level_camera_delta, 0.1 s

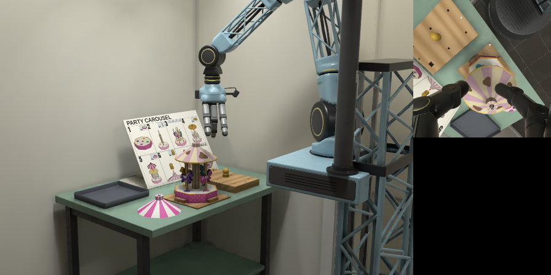R 23 360 1959, 1 100 -1, 11 -1 -99, 43, tips 0 -34 175, 30 123 159, 0 32 178, -30 124 157. Camera 618, 0 19 98, 100 -1 0

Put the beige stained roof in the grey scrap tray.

R457496476498499500501t500500500i500502498m500501500r500500500
